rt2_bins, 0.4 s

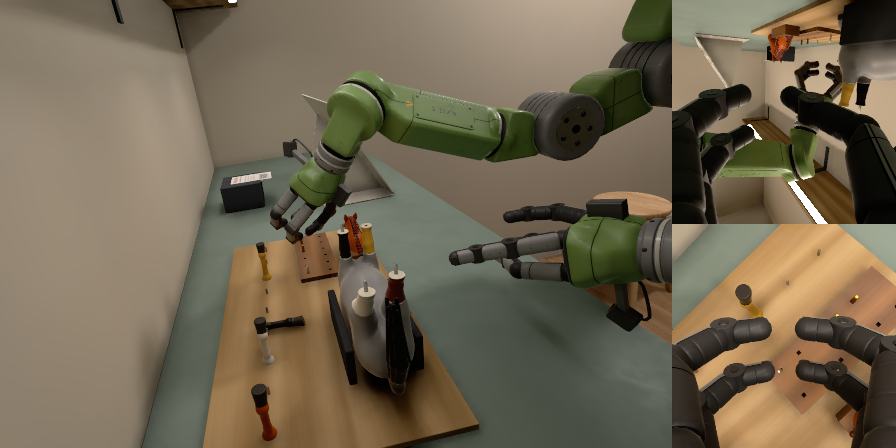R 634 -380 89, 43 -39 -81, -77 -63 -10, 15, tips 19 -16 131, 18 16 131, -18 16 131, -18 -15 131. L 422 -106 129, 33 -92 -22, 94 35 -2, 21, tips 18 4 145, 18 -33 147, -18 -33 146, -18 99 132. Base. Camera 733 260 359, -24 -89 -38, -94 31 -12

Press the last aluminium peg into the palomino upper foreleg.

0 129 129 128 177 138 50 224 128 128 128 128 128 128 128 128 128 128 128 128 128 128 128 128 128 128 211 128 128 128 128 128 128 128 128 128 128 128 128 128 128 128
